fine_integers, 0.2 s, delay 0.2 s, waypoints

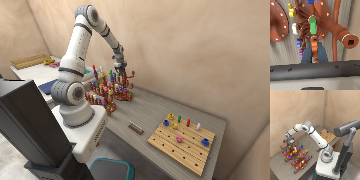R 608 -85 215, 1 -1 -100, 89 -46 1, 12. Base. Camera -350 -426 667, 82 20 -53, 19 -98 -8
60834,-8542,21530,26755,16304,62,1236,0,0,0

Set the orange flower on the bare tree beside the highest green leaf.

60906,-8514,19624,26747,16305,69,38,30,-1,3
